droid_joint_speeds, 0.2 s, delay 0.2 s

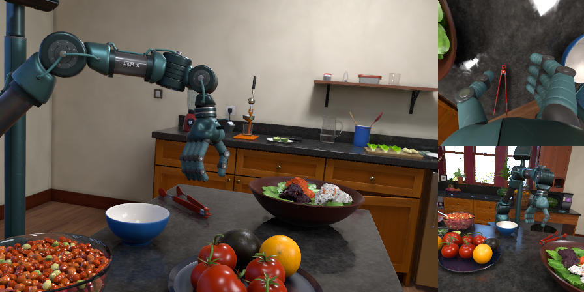R joints -85 35 67 25 71 134, 147 656 146, 15 8 -99, 29 -96 -4, 65, tips 0 -43 145, 35 41 147, 12 41 147, -12 41 147, -35 41 147. Camera 1119 256 371, -91 39 -14, 39 92 8

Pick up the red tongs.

[-0.18, 0.02, 0.17, -0.59, -0.02, 0.79, 0.47, 0.000, 0.000, 0.000, 0.000, 0.000, 0.000, 0.000, 0.000, 0.000, 0.000, 0.000, 0.000, 0.000, 0.000, 0.000]
